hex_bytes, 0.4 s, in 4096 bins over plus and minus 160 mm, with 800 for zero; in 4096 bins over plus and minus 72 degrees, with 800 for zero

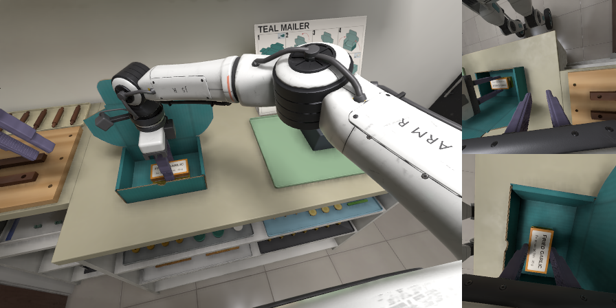R -174 463 337, 0 100 0, -21 0 98, 50. L -417 332 290, 33 94 7, -92 34 -21, 34. Base. Head -12 50. Camera 1346, 0 77 64, 100 0 0

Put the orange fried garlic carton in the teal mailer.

80A7F985C8008008009DD800800800800800800BBF800800800800800
